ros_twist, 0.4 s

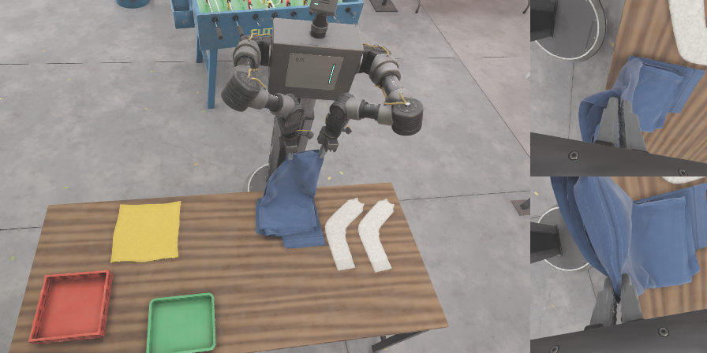R 362 -62 1082, 4 15 -99, 99 16 6, 7. L 339 79 1081, 9 -12 -99, 98 16 7, 4. Base. Camera 1288 -234 2239, -57 5 -82, -3 100 8

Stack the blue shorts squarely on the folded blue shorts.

right_twist: {linear: {x: -0.001, y: -0.001, z: -0.069}, angular: {x: 0.00, y: 0.00, z: 0.00}}
right_gripper: {position: 0.005}
left_twist: {linear: {x: 0.001, y: -0.001, z: -0.067}, angular: {x: 0.00, y: 0.00, z: 0.00}}
left_gripper: {position: 0.005}
cmd_vel: {linear: {x: 0.000, y: 0.000}, angular: {z: 0.000}}
